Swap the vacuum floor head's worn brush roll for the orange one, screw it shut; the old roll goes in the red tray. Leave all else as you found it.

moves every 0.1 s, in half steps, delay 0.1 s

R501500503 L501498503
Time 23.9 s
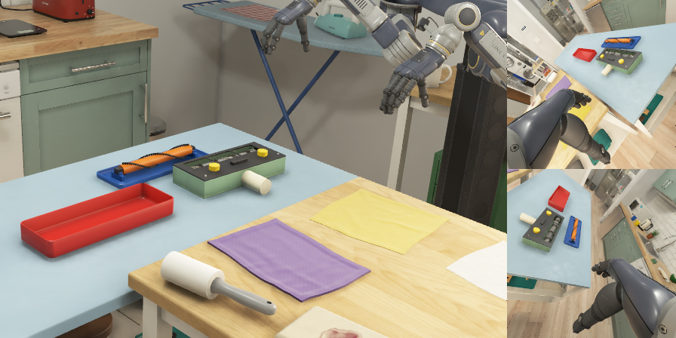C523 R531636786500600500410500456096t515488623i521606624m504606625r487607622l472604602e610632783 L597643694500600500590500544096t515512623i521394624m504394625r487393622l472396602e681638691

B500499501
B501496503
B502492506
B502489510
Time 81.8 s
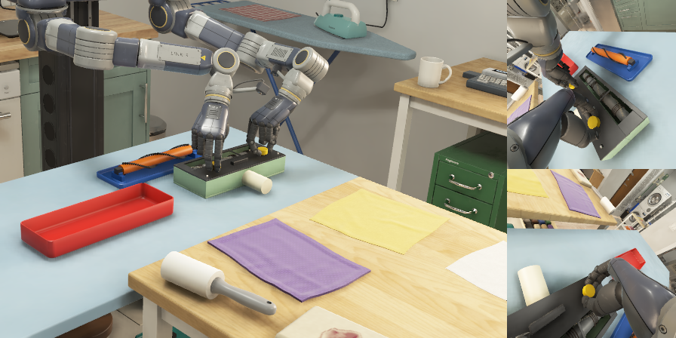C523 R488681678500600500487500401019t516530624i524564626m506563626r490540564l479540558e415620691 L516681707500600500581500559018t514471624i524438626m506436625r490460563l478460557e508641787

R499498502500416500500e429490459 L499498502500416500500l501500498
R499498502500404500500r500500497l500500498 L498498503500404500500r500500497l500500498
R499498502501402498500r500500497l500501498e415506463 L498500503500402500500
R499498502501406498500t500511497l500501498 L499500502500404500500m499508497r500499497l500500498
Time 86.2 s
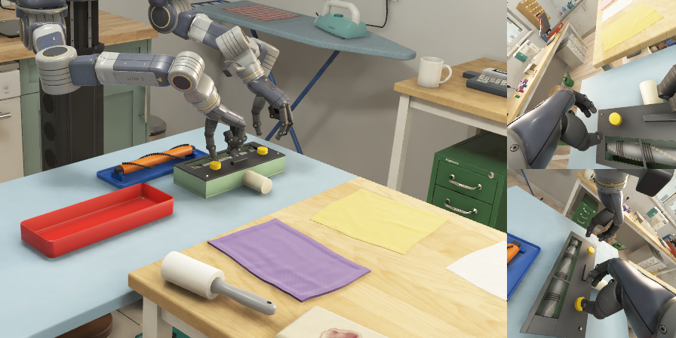C523 R492675682500600500586500550031t515524624i524569625m507570626r490540566l479540559e396631681 L520673716500600500407500536035t515479625i523428625m506428625r490460566l478461559e512646799

R516498520500566500500 L515494536499570502500
R516498520500566500500 L515494536500570500500
R514498519501568498500e511448505 L517496537500568500500
R515498521501568498500 L515494536500568500500
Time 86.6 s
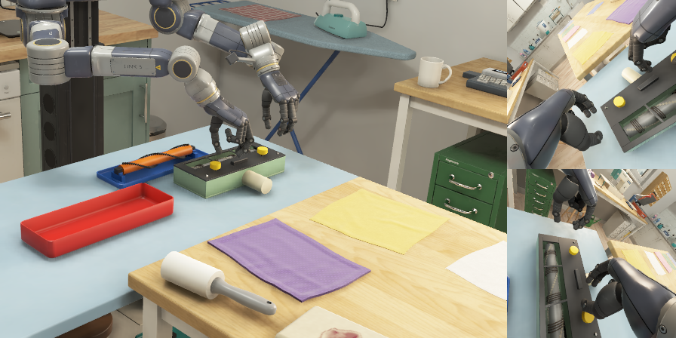C523 R496675686500600499600500503031t515524624i524569625m507570626r490540566l479540559e392625679 L524672724500600500437500578035t515479625i523428625m506428625r490460566l478461559e515650817

R516498520501568498500 L515494536500568500500
R516500520501566498500 L515494536500568500500
R514500516500562500500e553472529 L515496533500564500500e502494515
R510498514500552500500e548476528 L510496525500550500500
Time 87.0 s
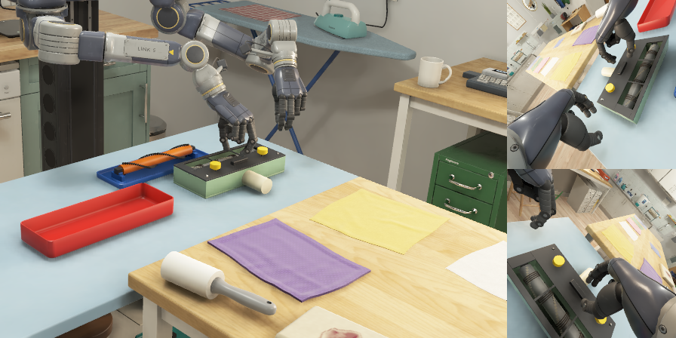C523 R500675690501600499589499455031t515524624i524569625m507570626r490540566l479540559e399616683 L528671731500600500483500598035t515479625i523428625m506428625r490460566l478461559e515652827

R506498509498538499500 L505496518500534500500
R501504506500522500500 L500498507501518498500
R498510503
L496498500
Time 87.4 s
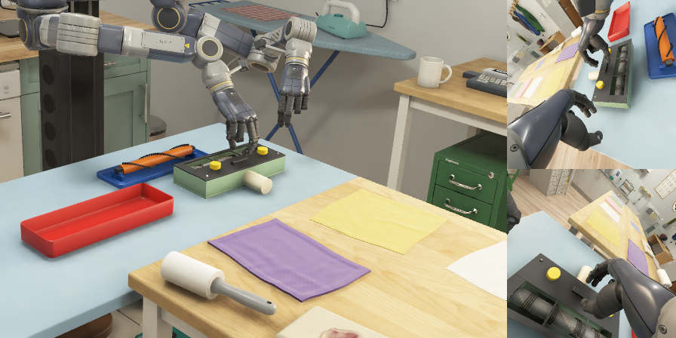C523 R502675692501600499572499431031t515524624i524569625m507570626r490540566l479540559e407612687 L530670735500600500510500599035t515479625i523428625m506428625r490460566l478461559e515651828

hold
R499498502
hold
hold
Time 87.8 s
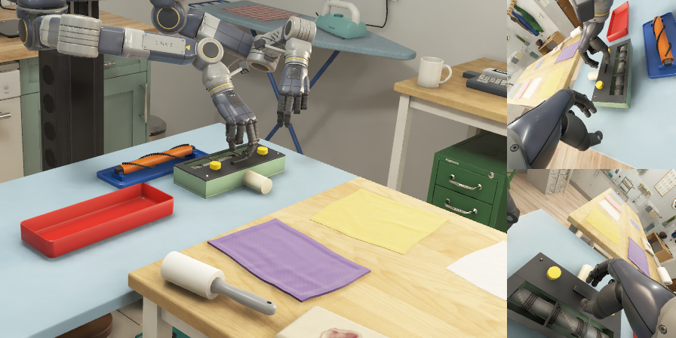C523 R502676692500600499572499431031t515524624i524569625m507570626r490540566l479540559e407613687 L530670735500600500510500599035t515479625i523428625m506428625r490460566l478461559e515651828

hold
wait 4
L497498498
hold
hold
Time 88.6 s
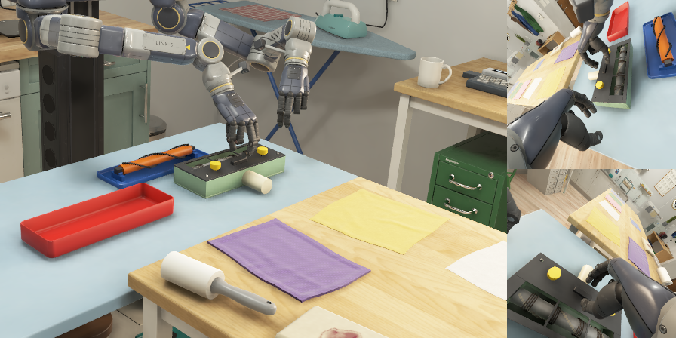C523 R502676692500600499572499431031t515524624i524569625m507570626r490540566l479540559e407613687 L530670735500600500510500599035t515479625i523428625m506428625r490460566l478461559e515651828

R497502501t500501500i500499500m500498500
R496514500500502500500t500505500i500495500m500494500
R494528501
R496528502t500505500i500495500m500494500
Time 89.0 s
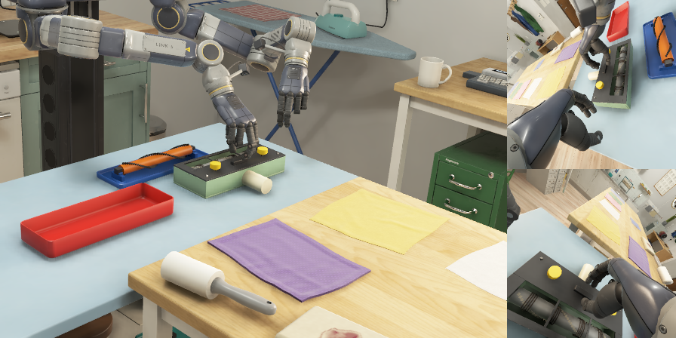C523 R502678692500600499572499430026t515526624i524567625m507567626r490540566l479540559e408614687 L530670735500600500510500599035t515479625i523428625m506428625r490460566l478461559e515651827

R497520501t500505500i500495500m500494500
R497510501i500495500m500494500
Rt500504500i500495500m500494500
Rt500505500i500494500m500498499
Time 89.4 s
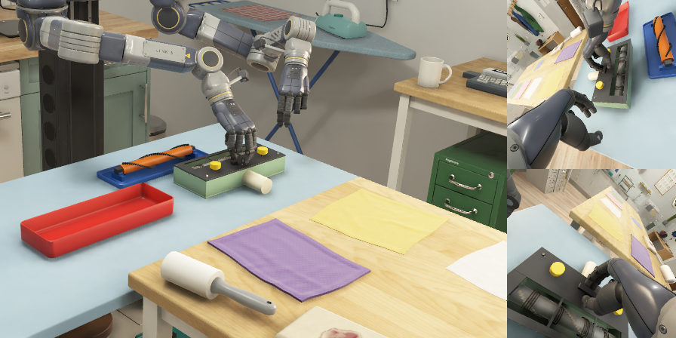C523 R502682692500600499572499430015t515530625i524561626m507561626r490540566l479540559e408616687 L530670735500600500510500599035t515479625i523428625m506428625r490460566l478461559e515651828

Rt500505500i500499500
Rt500505499
Rt500507499i499501499
hold
Rt500502499i500497499m499498499
Rt501507498i499493499m499495498r500500499l500500499
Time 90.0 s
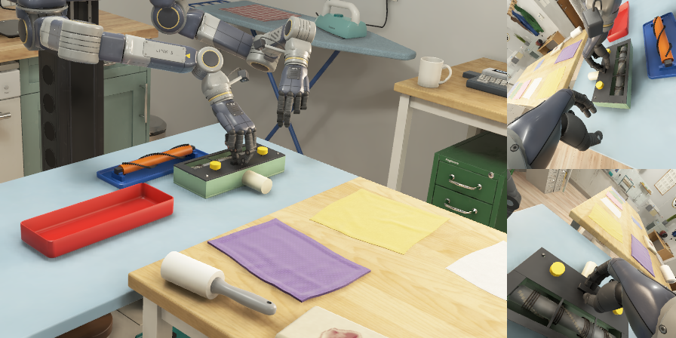C523 R502682692500600499572499430010t515536624i524560625m506560626r490540566l479540559e408616687 L530670735500600500510500599035t515479625i523428625m506428625r490460566l478461559e515651827

Rt501513495i499491497m499492496r500500497l500500497
R496500500t502515494i498491497m500491496
R496496500t502515495m500492497r500500497
R497492501r500500497l501501498
R497490501l501501498
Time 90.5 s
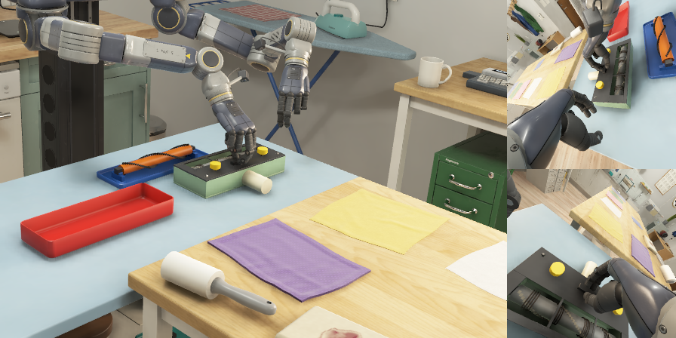C523 R502682692500600499572499430007t515536624i523559625m507559625r490540562l479540556e408616687 L530670735500600500510500599035t515479625i523428625m506428625r490460566l478461559e515651827

Rt501515495r500500497l501501498
R496494500r500500497l500500498
R497494501
R497494501r500501497l500500498
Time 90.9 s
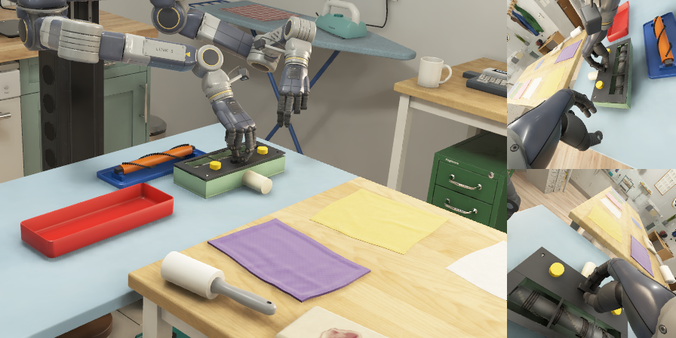C523 R502681692500600499572499430007t515536624i523558625m507559625r490540559l479541554e408616687 L530670735500600500510500599035t515479625i523428625m506428625r490460566l478461559e515651828

R497494501
hold
R497494501r499501499l500501499
hold
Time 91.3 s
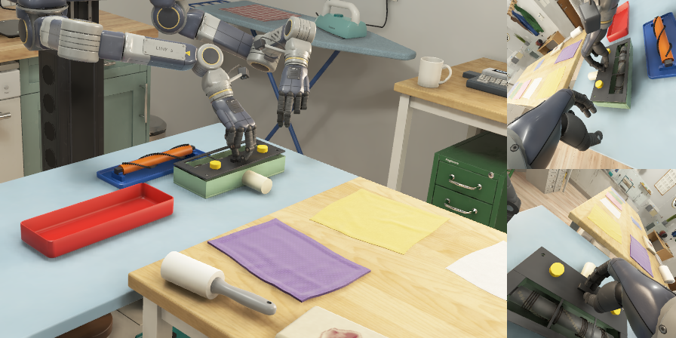C523 R502680692500600499572499430007t515536624i523558625m507559625r490541557l479541552e408615687 L530670735500600500510500599035t515479625i523428625m506428625r490460566l478461559e515651828

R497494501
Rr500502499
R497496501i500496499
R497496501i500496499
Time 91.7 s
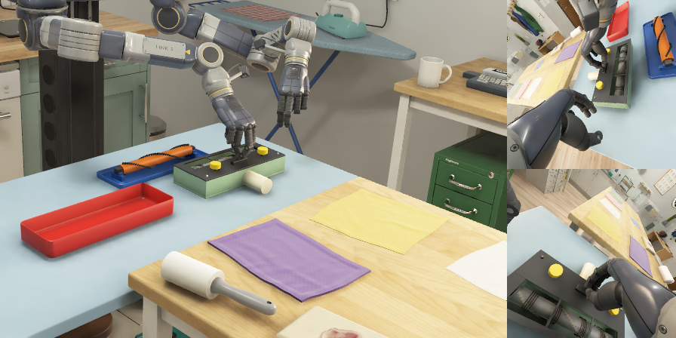C523 R502679692500600499572499430000t515545621i523554624m506553623r490542556l478542551e408615687 L530670735500600500510500599035t515479625i523428625m506428625r490460566l478461559e515651828

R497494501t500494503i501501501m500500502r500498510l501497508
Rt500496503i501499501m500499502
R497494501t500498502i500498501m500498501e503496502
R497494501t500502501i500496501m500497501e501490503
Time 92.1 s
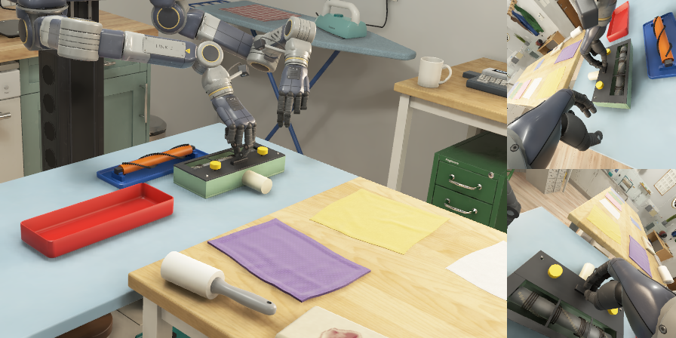C523 R502678692500600499572499430000t515541624i524554625m506553625r490541564l479539558e408615687 L530670735500600500510500599035t515479625i523428625m506428625r490460566l478461559e515651827

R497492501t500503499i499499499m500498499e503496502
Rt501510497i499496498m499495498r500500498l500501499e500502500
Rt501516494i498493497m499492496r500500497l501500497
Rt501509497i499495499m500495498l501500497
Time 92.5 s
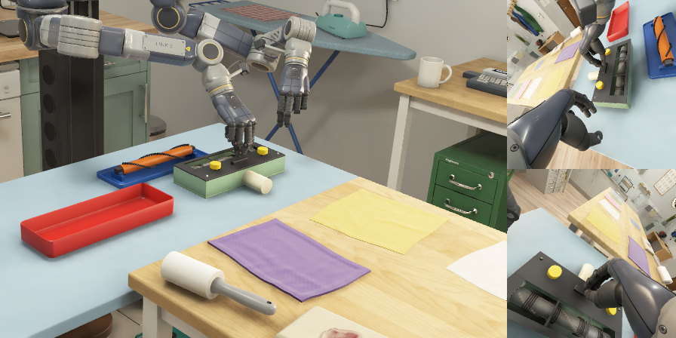C523 R502677692500600499572499430000t515543624i523552625m506551625r490541565l479539559e407613687 L530670735500600500510500599035t515479625i523428625m506428625r490460566l478461559e515651828

Rt500503499i500498499m500498499r500500497l501500497
Rt500501500i500500499m501500500l500501499 L494500494500508500500t500507500i500493500m500492500
Rt500490501i501510501m500511501r500500501l500500501 L487502480500522500500
Rt500477501i501521501m501521501l500500503 L480506461500538500500
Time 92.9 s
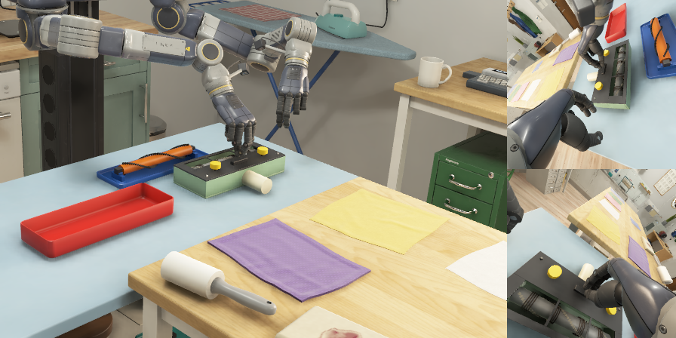C523 R502677692500600499572499430000t515543624i524553625m507551625r490541561l479539556e407613687 L529671734500600500515500599042t515482625i523425625m506425625r490460566l478461559e516651827

Rt499472500i500521500m501524500r500501503l500500504 L470508446500554500500
R497498501i499518499m500519499r500500502l500500502 L466510438500562500500
R497496501r500500502l500500501 L464510434500566500500
R496492500 L465508435500566500500
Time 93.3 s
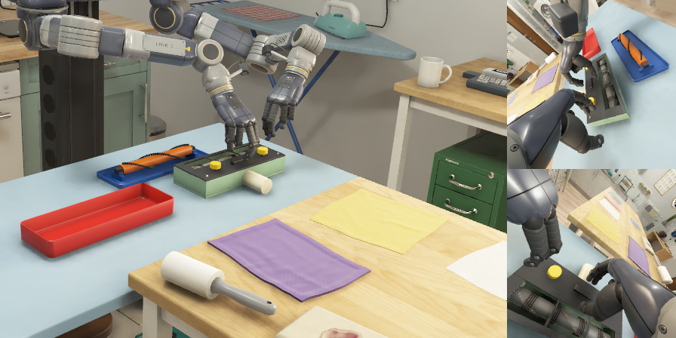C523 R502677692500600499572499430045t515516625i524576625m507577625r490541565l479539559e407613687 L523673722500600500553500585050t515485625i523421625m506421625r490460566l478461559e515648812

R496488500500502500500i500502500 L466508438499564497500
R495488497500508500500 L470508446499556497500
R492492495500514500500 L478506460500544500500
R486496489500526500500 L484504476500528500500
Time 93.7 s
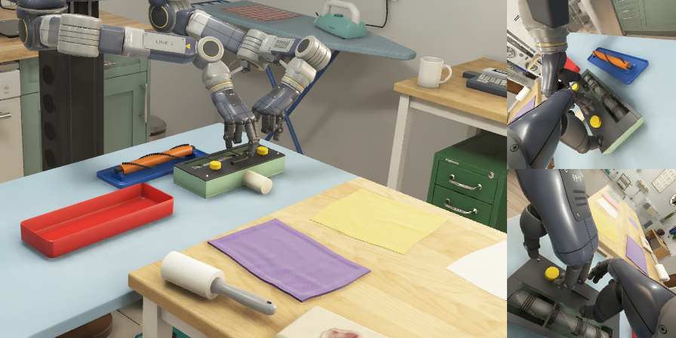C523 R501676692500600499569499427050t514514624i524579625m507579625r490541565l479539559e407612687 L517675709500600500585499553050t515485625i523421625m506421625r490460566l478461559e509639789

R482498484500538500500
R478498479500548500500e516492512
R473500476500556500500
R472500473500560500500
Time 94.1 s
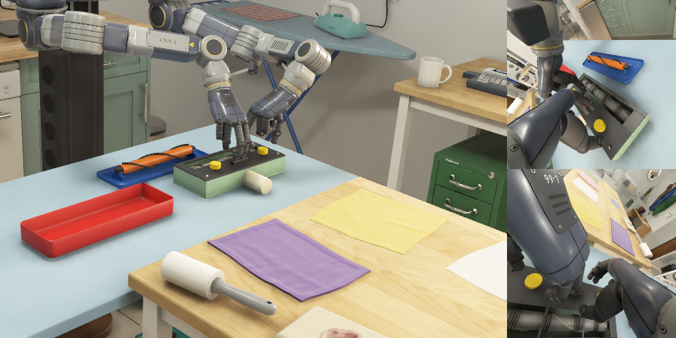C523 R497675687500600499543499410050t514514624i524579625m507579625r490541565l479539559e409611689 L516675706500600500589499546050t515485625i523421625m506421625r490460566l478461559e504635781

R471500472500560500500
R472498473500558500500e525508516
R474498474500556500500e524504518
R478498479500548500500
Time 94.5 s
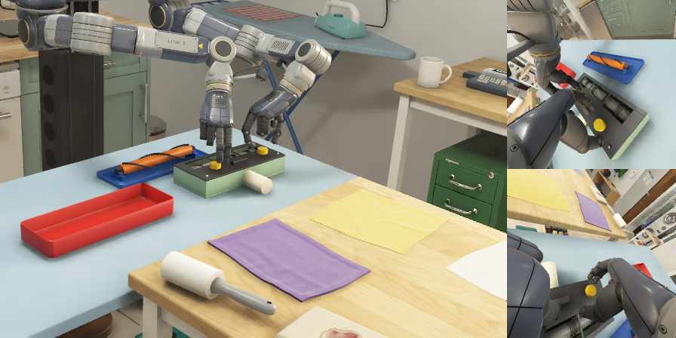C523 R491675681500600500500500400050t514514624i524579625m507579625r490541565l479539559e414612692 L516675706500600500589499546050t515485625i523421625m506421625r490460566l478461559e504635781

R482498484500536500500
R486500491502522501500
R493500496500510500500
hold
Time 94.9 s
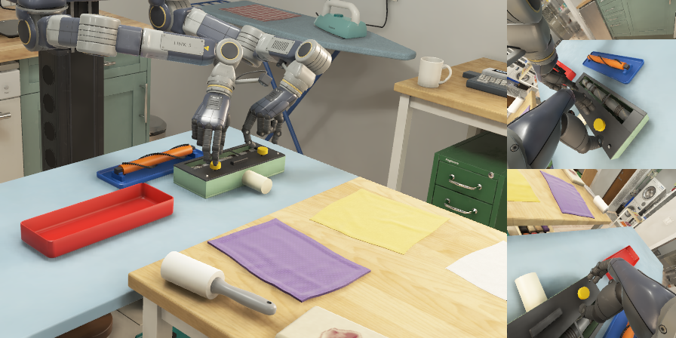C523 R488675678500600500476500403050t514514624i524579625m507579625r490541565l479539559e417613694 L516675707500600500589499546050t515485625i523421625m506421625r490460566l478461559e504635781

L496498502
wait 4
R498498503
L497498505
hold
hold
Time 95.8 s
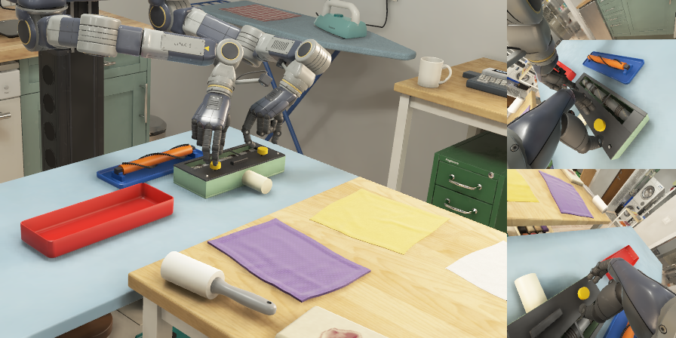C523 R488675678500600500476500403050t514514624i524579625m507579625r490541565l479539559e417613694 L516675707501600500589499546050t515485625i523421625m506421625r490460566l478461559e505635781

hold
R496510502t501506500i500495500m500496500 L498512503t500493500i500505500m500505500
R498522503 L498524503
R499526502i500495500m500496500 L498526503t500493500i500505500m500505500
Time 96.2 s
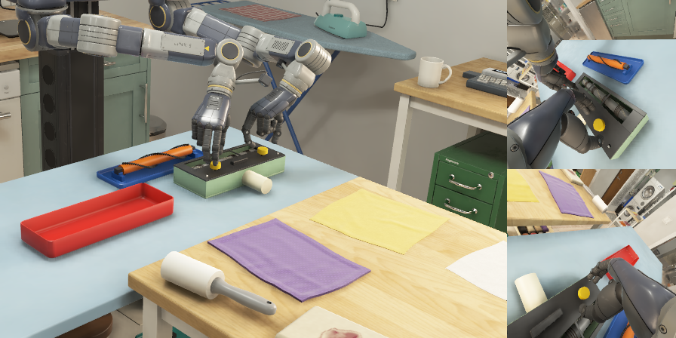C523 R488676678500600500476500403048t515515624i524578625m507578625r490541565l479539559e417614694 L516676707500600500589499546048t515484625i523422625m506421625r490460566l478461559e505635781

R499520502t500504500i500495500m500496500 L498522503t500495500i500505500m500505500
R497512501500498500500t500504500i500495500m500496500 Lt500496500i500505500m500505500
Ri500495500m500496500 L496502502498498499500t500496500i500505500m500505500
R497498501500498500500t500504500i500495500m500496500 Lt500495500i500505500m500505500
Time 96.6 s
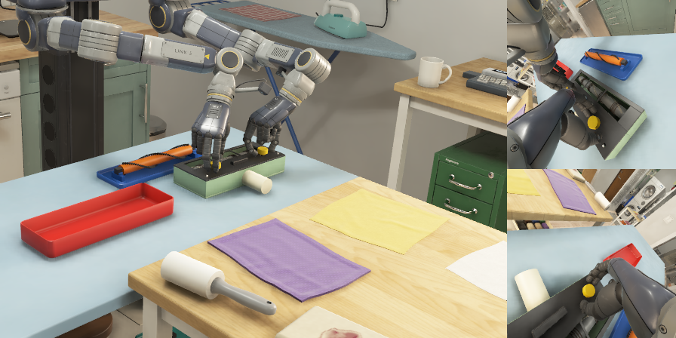C523 R488681678500600500476500403036t515521624i524571625m507573625r490541565l479539559e417616693 L516681707500600501589499546033t515477625i523429625m506428625r490460566l478461559e504638782

R499498502500498500500t500504500i500495500m500496500 L496498502500498500500t500495500i500505500m500505500
R499498502500496500500t500504500i500495500m500496500 L498498503500496500500t500495500i500505500m500505500
Rt500504500i500495500m500496500 L496498502500496500500t500500499i500505500m500505500
R497498501500496500500t500504500i500499500m500496500 L496498502500496500500i500505500m500505500e502496501
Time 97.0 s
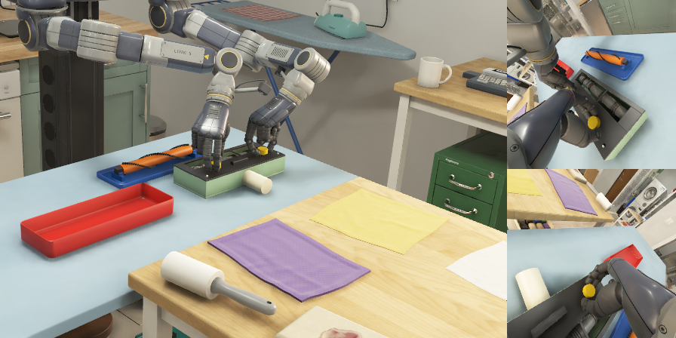C523 R488681678500600500478500402026t515526624i524566625m507568625r490541565l479539559e417616693 L516681707501600500588499548023t515472625i523435625m506434625r490460566l478461559e505639783

R497498501500496500500t499504500i500501500m500496501 L496498502500496500500t500496499i500501500m500501500e502496501
R496498502500492500500t499505500m500496500 L499498502500492500500t501489498i500502499m500501499r500499499l501500499e502500504
R498498503500484500500t500503499i500497499m499499499 L499500502500484500500t501484496i499504498m500504497r500500497l501500497e508508514
R499500502500464500500t500508498i499493499m499497498r500500498l500500498e473488483 L498500503500464500500t501484496i499506498m500506497
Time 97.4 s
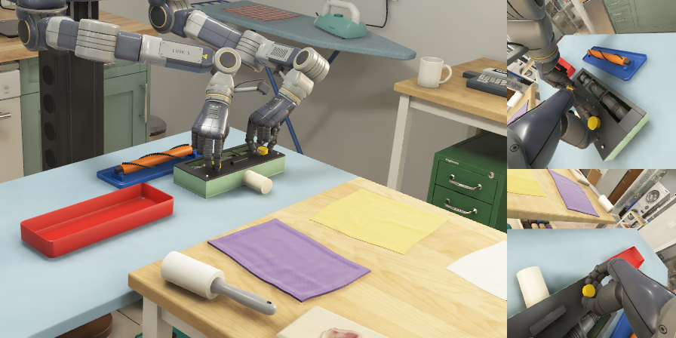C523 R488681678500600500482500402021t515529625i524566626m507565626r490541565l479539559e416616693 L516681707501600500586499552021t515472624i524437626m506436626r490460566l479461559e506639784

R497500501500442500500t501513496i499491498m499494497r500500497l501500497 L496498502500442500500m500507497r500500497
R497498501501420498500m500493497e435486461 L496498502498420499500t502486496r500500497l500500498
R497498501501408498500r500500497l501501497 L497498501498406499500t505486496i499506498l500500498
R496498502500404500500t502513496i499492498m500493498r500500497e420504461 L497498501500402500500r500500497l500499498
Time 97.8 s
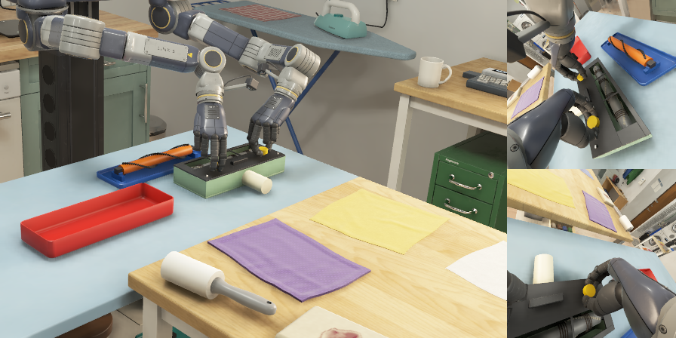C523 R488681678500600500523500403018t515530624i524563625m506564625r490541563l479539557e406613687 L516681707501600501558499581018t511469624i524438625m507435625r490460562l479461556e511647797

R499498502500404500500l500500498 L500498500499404502500t511487497m499509497r500500497l501499498e500532538
R499498502501410498500r500500497l500500498e435516475 L502498501497410501500t515487497l500499498
R497498501501418498500l500500498e450518482 L497498501498416499500
R497498501501424498500 L497498501500420500500t515487497i498507498m500506498r500499498l500500498
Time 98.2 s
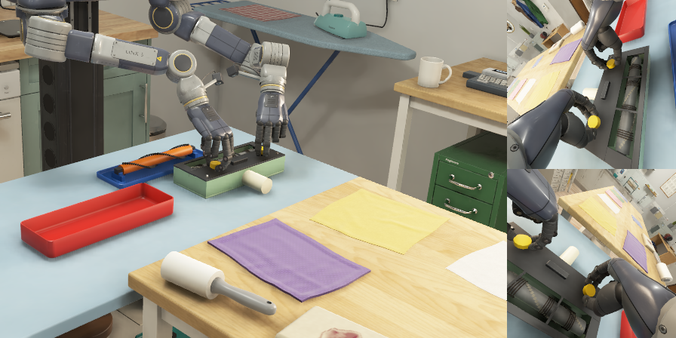C523 R488681678499600500581501441018t515530624i524563626m506564625r490541560l479540554e390614680 L516681707500600500493500600016t507469623i525438625m506437625r490460559l479460553e512653807

R499498502499426497500r500501498l500501498 L493498500499424502500
R499498502499426497500 L491498499500426500500i497509497m500501499l500499498
R499498502500426500500 L490498496500426500500r499499499
R501498503500422500500i499494498m500495498r499501499l500501499 L489496495500422500500
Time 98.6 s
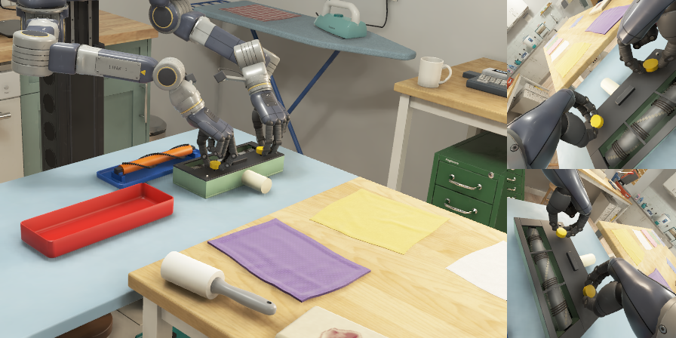C523 R488681678500600500600500493018t514529624i524562625m506563625r490541557l478541552e384624677 L517681708501600500439501580012t510467623i524437625m506442623r490459557l479459552e511653804

R501498506500420500500e549564517 L489496495501420503500i499507498r499498499e480476431
R500498507500420500500 L489496495499422502500t506489497i500506499m500501500e477472428
R501498510500426500500t504517496i499497499m500498499r500501499 L489494495500428500500m500502500e470478429
R501496513501452498500 L489494495500456500500t506492498
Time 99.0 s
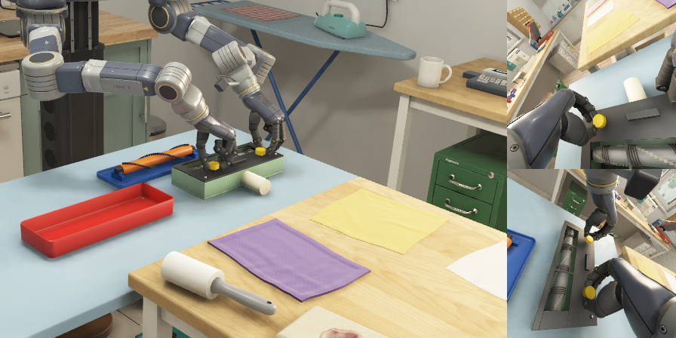C523 R488681677500600500588500548018t514527624i524560625m506561624r490542556l478542551e391635680 L517681708501600500406501533007t510462622i523440624m506442623r490458556l478458551e507650792

L492496497502484501500i499506498m500502500
Lt507494499i499507498m500502500
hold
R501498513501498503500 Lt508493499i499508498
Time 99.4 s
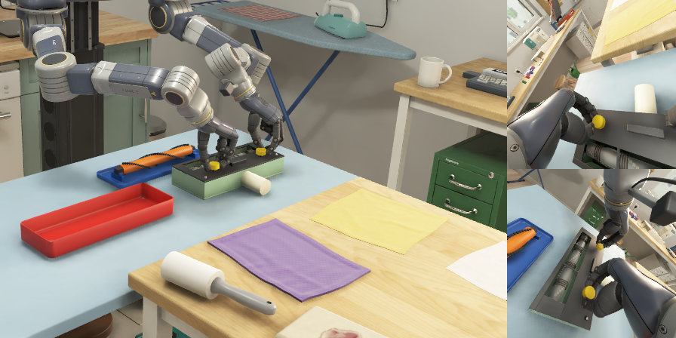C523 R488680677501600500576499565019t515527625i523560625m506561624r490543556l478542551e397635681 L517681707501600500401501513002t508459621i524439625m506444623r490457556l478458551e505649786

Lt508493498m500502500
Li499509498
Lt507494498
Lt507493498m500502499
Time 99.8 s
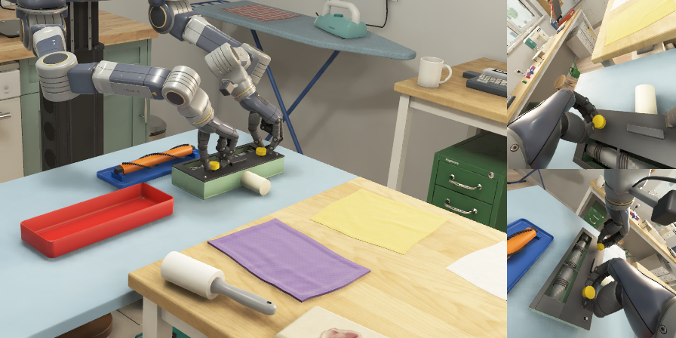C523 R488680677500600500576500565019t515527625i523560625m506562624r490543556l478542551e397635682 L517681707501600500401501513000t509458621i524439626m506445623r490457556l478458551e505648786

Rt503515496i500498499m500499499 Lt507495500m500501500
R502500511t503513497i500499500 Lt507497500i498508498
Rt502512497m500501500 L492502497t507498500i498507498m500500501
R504502509t502511498 L492504497t507499500
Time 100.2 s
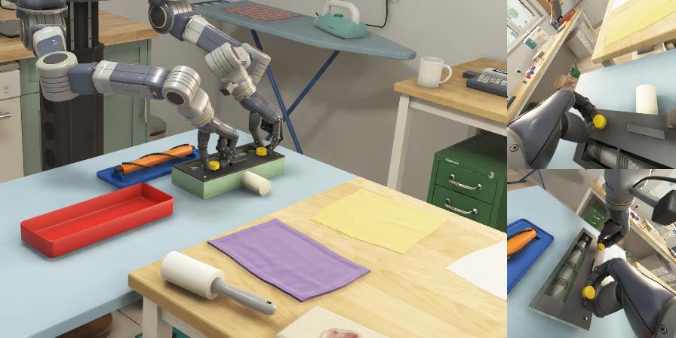C523 R488681677500600500576500565019t516527625i524561625m506562624r490543556l478542551e397635682 L517680707501600500401501513001t509458622i525439626m506445623r490457556l478458551e505648786

Ri500499500 Li499506498m500499500
Rt501511498r500500501 Lt507499500r500500501l500500501
Rt499510497i500499499l501500501 L489504498
hold
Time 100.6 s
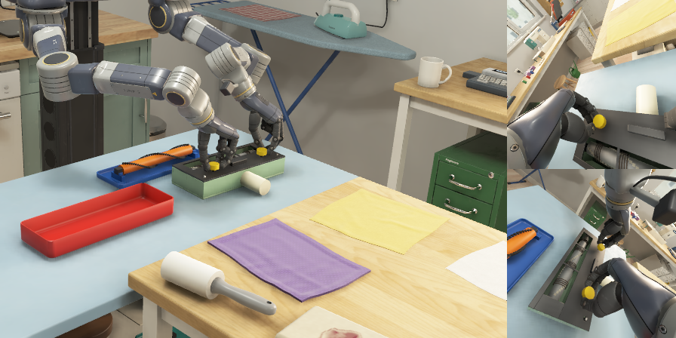C523 R488681677500600500575499566021t516525625i524560625m506562624r490543556l478542551e398635682 L517681707501600500401501513002t509459622i524439626m506444624r490457556l478458551e505648786

Rr500500501 Lt506499500r500500501l501501501
R500500507t500510498l500499501
R500500507 L492506497r500500501
Rr500499501 L492508497
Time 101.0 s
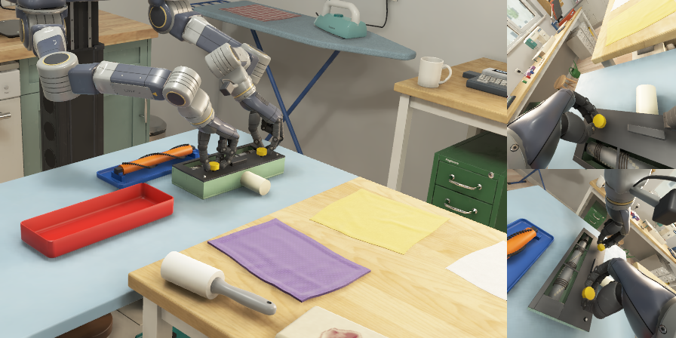C523 R488681678500600500575499566021t515525625i524560624m506562624r490543557l479541552e398635682 L517681707501600500401502513003t509459622i524439626m506444624r490458557l478459552e505648786

L490510496
Rl501500501
hold
hold
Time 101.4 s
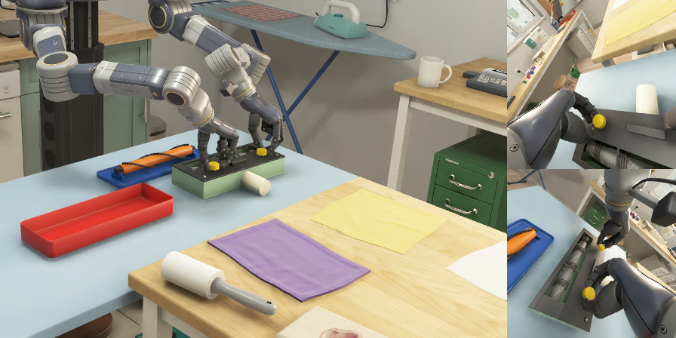C523 R488681678501600500575499566021t515525625i524560624m506562624r490542558l478541553e398636682 L517681707502600500401502513003t509460622i524440626m506444624r490458558l478459552e505649786

R498500503t501510498r500500501 L492504505t507500501i499504499m500499501r500501501l500500501
R496498500t500506499i500504501m500503501r500500502l500500502 L495502508t506506501i499499499m500494501r500500502l501501503
R494498498t500500499i500509501m500507501l500499504 L495500511t505514502i500492500m500487502r501503504l500501503
R494498498t500496500i500510501m500508501r500499506l500499503 L498496511t504516502i500489500m500486501r500501506l501502504
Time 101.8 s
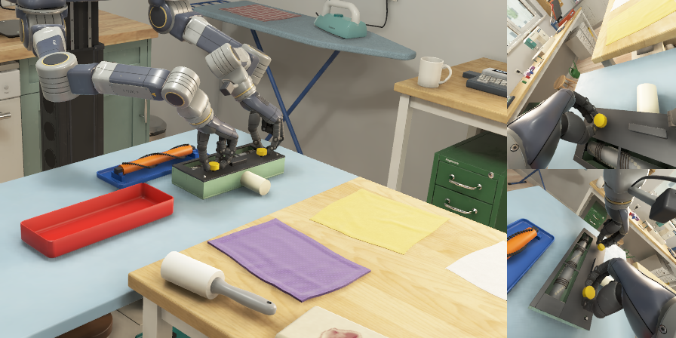C523 R487681677501600501575499566022t515527624i524562625m506564625r490542560l479541554e397636682 L517681708501600499401501513008t512463623i524439625m506441625r490458560l479460554e505649787

Rt500495500 L499480509t502514501i500490500r500501505
R496496502r500499505l500500502 L498464506t501507500m500495500l501501503
R496482502 L500466507500504500500r500500502
R496468502 L502476511500512500500
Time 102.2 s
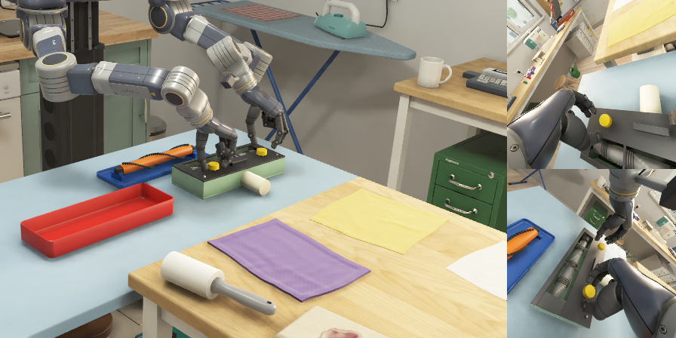C523 R487680677500600500575500566034t515522624i524571626m506571625r490540566l478540557e397635682 L517676709501600500401501514035t515478624i524428625m506429626r490460565l479462558e506648787

R500468504500504500500l500500501 L507486519500528500500l500499501e521496534
R505478508500510500500 L511490524500544500500
R507488511500524500500 L514494530502556501500
R510494514498540499500e476494489 L516494534502564501500
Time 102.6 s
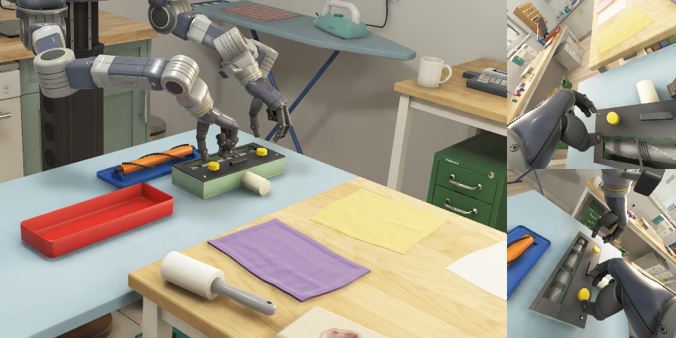C523 R488675677500600500579500561034t515522624i524571626m506571625r490540566l478540559e396633681 L519673713501600500408501538036t515478624i524428625m506428626r490460566l479461559e510647795

R513498517498552499500l501499501e467488489 L518494535500566500500
R518498521500560500500 L518494535499566502500
R518500523501564498500 L518494535499564502500
R519500522501564498500 L518492535500564500500e506508558
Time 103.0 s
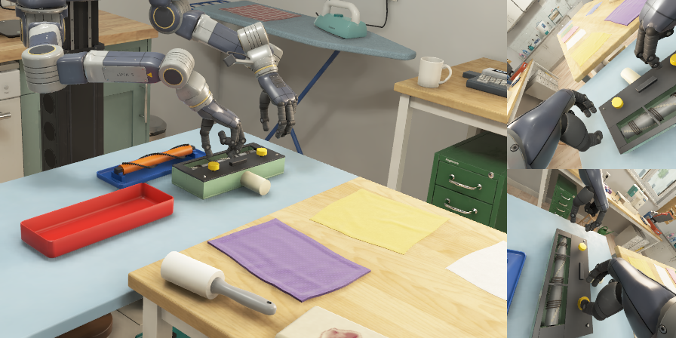C523 R491674681500600500597500525034t515522624i524571626m506571625r490540566l479539560e390631679 L523672720500600500437500577036t515478624i524428625m506428626r490460566l479461559e514650812

R519500522501564498500 L517494537500566500500e504504550
R518498523500564500500 L518494535500566500500e501502539
R518498523500564500500 L516496534500564500500
R519498522501564498500e545458519 L516494531500560500500
